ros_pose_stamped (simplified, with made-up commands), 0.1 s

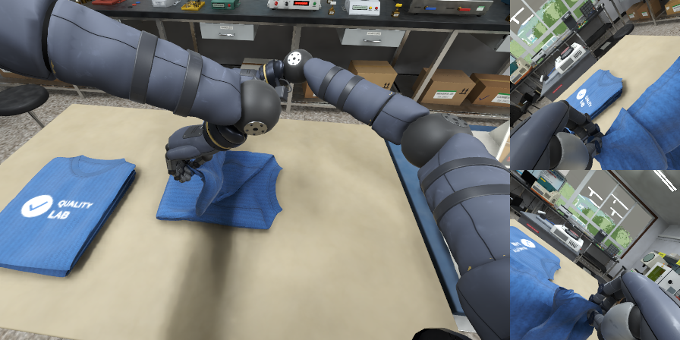R 669 14 198, 14 48 -87, 24 83 50, 0, tips 18 51 119, 24 59 126, 4 55 125, -13 51 122, -28 52 109. L 455 78 195, 6 15 -99, -37 -92 -16, 0, tips 18 -53 118, 22 -63 127, 4 -56 125, -13 -50 122, -28 -52 109. Base. Head -7 49. Camera 128 -10 545, 66 -8 -75, -12 -99 0
right_pose: {position: {x: 0.6692, y: 0.0138, z: 0.1977}, orientation: {x: 0.135, y: 0.956, z: 0.256, w: 0.038}}
right_gripper: {position: 0.0000}
right_thumb: {thumb_x: 0.0178, thumb_y: 0.0508, thumb_z: 0.1192}
right_index: {index_x: 0.0236, index_y: 0.0587, index_z: 0.1259}
right_middle: {middle_x: 0.0041, middle_y: 0.0550, middle_z: 0.1248}
right_ring: {ring_x: -0.0125, ring_y: 0.0505, ring_z: 0.1220}
right_little: {little_x: -0.0276, little_y: 0.0524, little_z: 0.1091}
left_pose: {position: {x: 0.4551, y: 0.0778, z: 0.1946}, orientation: {x: -0.979, y: 0.188, z: -0.014, w: 0.078}}
left_gripper: {position: 0.0000}
left_thumb: {thumb_x: 0.0177, thumb_y: -0.0527, thumb_z: 0.1185}
left_index: {index_x: 0.0220, index_y: -0.0630, index_z: 0.1270}
left_middle: {middle_x: 0.0042, middle_y: -0.0558, middle_z: 0.1252}
left_ring: {ring_x: -0.0126, ring_y: -0.0504, ring_z: 0.1220}
left_little: {little_x: -0.0276, little_y: -0.0523, little_z: 0.1089}
base: {forward: 0.0000, left: 0.0000, turn_left: 0.000}
head: {pan: -0.121, tilt: 0.850}

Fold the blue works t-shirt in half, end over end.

right_pose: {position: {x: 0.6760, y: 0.0374, z: 0.2186}, orientation: {x: 0.139, y: 0.953, z: 0.267, w: 0.040}}
right_thumb: {thumb_x: 0.0204, thumb_y: 0.0756, thumb_z: 0.1034}
right_index: {index_x: 0.0190, index_y: 0.0331, index_z: 0.1139}
right_middle: {middle_x: 0.0043, middle_y: 0.0455, middle_z: 0.1199}
right_ring: {ring_x: -0.0125, ring_y: 0.0504, ring_z: 0.1220}
right_little: {little_x: -0.0275, little_y: 0.0524, little_z: 0.1091}
left_pose: {position: {x: 0.4612, y: 0.1030, z: 0.2147}, orientation: {x: -0.980, y: 0.185, z: -0.014, w: 0.075}}
left_thumb: {thumb_x: 0.0203, thumb_y: -0.0754, thumb_z: 0.1041}
left_index: {index_x: 0.0195, index_y: -0.0332, index_z: 0.1139}
left_middle: {middle_x: 0.0049, middle_y: -0.0446, middle_z: 0.1193}
left_little: {little_x: -0.0275, little_y: -0.0522, little_z: 0.1089}
head: {pan: -0.119, tilt: 0.850}
